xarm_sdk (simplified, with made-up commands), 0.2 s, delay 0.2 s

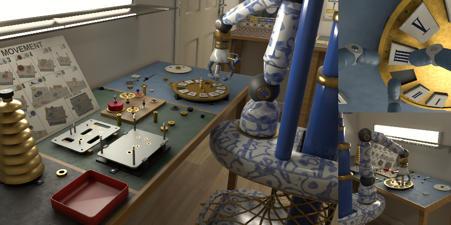R 287 -153 825, 1 -2 -100, 78 63 0, 39, tips 0 -28 132, 24 14 132, -24 13 132. Base. Camera -137 1118 1269, 42 -81 -41, -88 -47 2
arm.set_servo_cartesian([286.7, -153.0, 825.4, -179.9, 1.4, 129.0])
arm.set_gripper_position(234)
arm.move_thumb(0.0, -27.7, 132.3)
arm.move_index(24.1, 13.6, 132.4)
arm.move_middle(-23.9, 13.3, 132.4)
base.move(0.0, 0.0, 0.0)

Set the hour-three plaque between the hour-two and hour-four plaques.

arm.set_servo_cartesian([290.0, -177.8, 830.4, -181.9, 2.7, 87.5])
arm.set_gripper_position(237)
arm.move_thumb(0.0, -28.2, 132.6)
arm.move_index(24.4, 13.9, 132.3)
arm.move_middle(-24.1, 13.5, 132.3)
base.move(-0.1, -0.1, 0.0)
